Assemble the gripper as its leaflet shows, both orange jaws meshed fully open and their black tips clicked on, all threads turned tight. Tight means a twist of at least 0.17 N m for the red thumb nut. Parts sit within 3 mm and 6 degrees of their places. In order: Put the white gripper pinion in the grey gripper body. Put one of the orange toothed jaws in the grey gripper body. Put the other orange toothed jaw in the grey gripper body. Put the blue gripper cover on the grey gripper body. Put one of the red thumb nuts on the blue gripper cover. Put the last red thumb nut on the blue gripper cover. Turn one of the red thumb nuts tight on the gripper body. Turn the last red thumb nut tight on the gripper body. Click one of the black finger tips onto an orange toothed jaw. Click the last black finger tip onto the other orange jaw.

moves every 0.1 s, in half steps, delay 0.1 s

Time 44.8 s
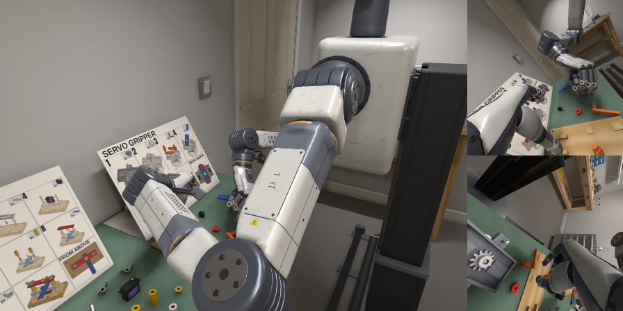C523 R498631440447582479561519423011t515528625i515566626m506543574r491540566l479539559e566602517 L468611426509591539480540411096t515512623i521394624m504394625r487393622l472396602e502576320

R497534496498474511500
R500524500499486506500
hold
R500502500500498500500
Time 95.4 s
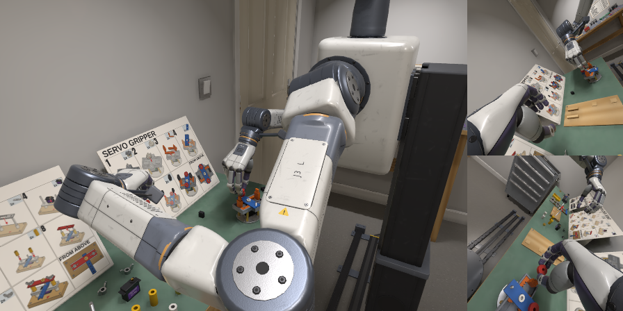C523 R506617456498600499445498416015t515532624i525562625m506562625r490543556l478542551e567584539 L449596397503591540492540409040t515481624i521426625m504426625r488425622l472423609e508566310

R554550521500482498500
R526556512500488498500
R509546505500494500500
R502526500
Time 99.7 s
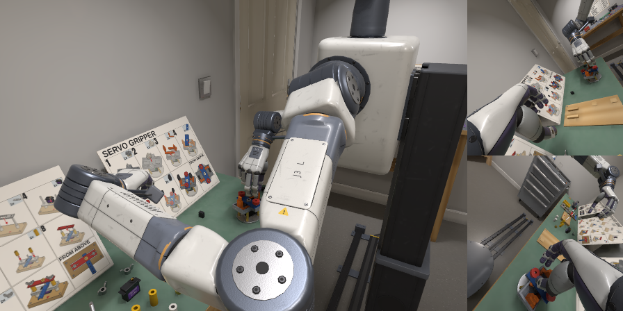C523 R516622460497600499454498411026t515526624i523568625m506567625r490540566l479539559e579583545 L449596397503592540492540409057t515489626i522415627m504419627r488435618l473427609e508566310

Lt500519497i502483497m502478498r500518455l505528458
Lm501488498r500505472l502512465
Lr500500488
Lr501499496
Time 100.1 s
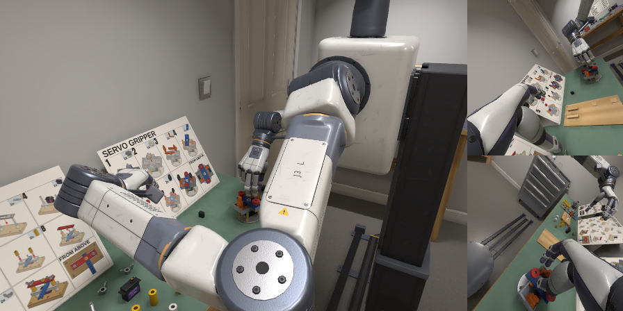C523 R516622460497600499454498411026t515526624i523568625m506567625r490540566l479539559e579583545 L449596397503592540492540409096t515512623i524395624m506394626r489460569l478462565e508566310

Lr501500498l501500498
Lr501499499l501500498
hold
Ll500500498
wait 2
R500498502498510498500t500490500i500509500m500510500 Lt500485502i500510501m500510500l500499499
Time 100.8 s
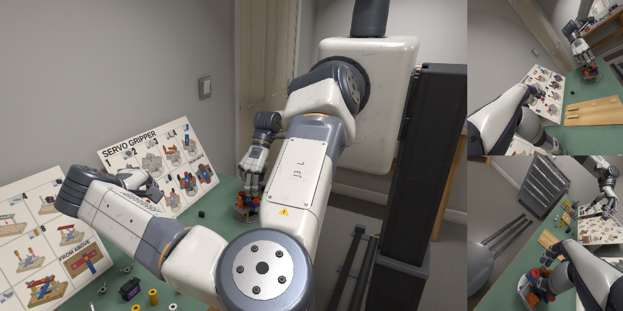C523 R516622460497600499454498411026t515526624i523568625m506567625r490540566l479539559e579583545 L449596397503592540492540409096t515512623i524395625m506394625r490460566l479462560e508566310

R501496506497520494500t500480500i500520500m500520500 Lt500482502i500513501m500512500
R503494508495526493500m500518500 Lt500484501i500512500m500511500
R501492508495528493500 Lt500489500i500510500m500512500
R503492508495528493500 Lt500488500i500511500m500512500
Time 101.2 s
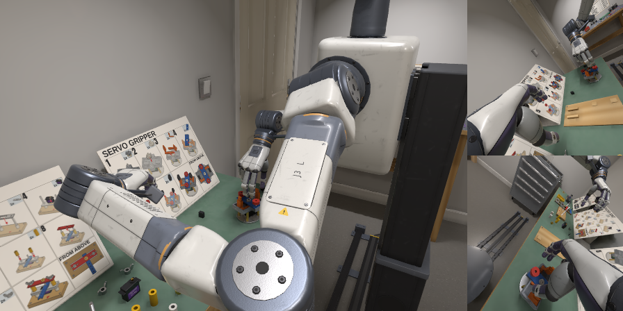C523 R516621461501600496443497418063t515508624i523587625m506586625r490540566l479539559e581583545 L449596397503592540492540409072t515495625i524409626m506406625r490459566l478461560e508566310

R504492510495528493500t500498500 Lt500486500i500511500m500512500
R504492512495528493500 Lt500488500i500510500m500512500
R506492511493528493500 Lt500491500i500512500m500512500
R506492513493528493500 Lt500497500i500511500m500512500
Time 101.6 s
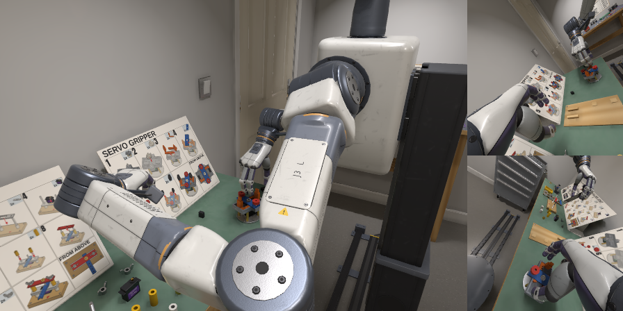C523 R517620462505600492428498430067t515505624i523588625m506587625r490540566l479539559e585585545 L449596397503592540492540409043t515480625i524423626m506422626r490459566l478461560e508566310

R509494515491526493500 Lt500498500i500506500m500505500
R507494517491526493500
R509494517488528492500 L503502504500498498500t501492499i500505499m500503499r500500499l500500499
R509494519488528492500 L516506524492486499500t500497500i500501500m500503500r500501500l501500500
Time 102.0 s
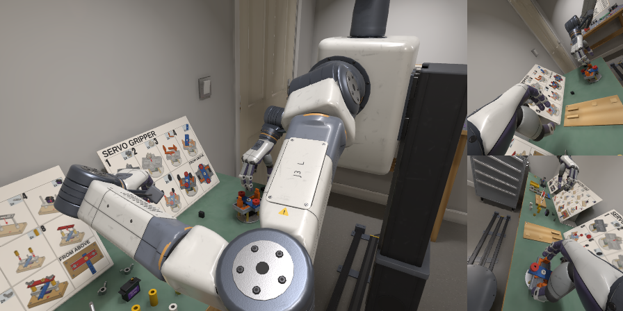C523 R519618465507599485417498445067t515505624i523588625m506587625r490540566l479539559e591585545 L449596397503592540492540409032t515477625i524431626m506429626r490459566l478461560e508566310

R512496520489528494500 L534514545482474501500t501493498i500504499m500505499r500500499l501500499
R512498522489526494500 L552516570478468500500t500502500i500499500m501500500r500500501l500500501
R514500522487526494500 L561518583478468500500t500502500i500499500m500499500
R510502521487524494500 L561518583484470499500
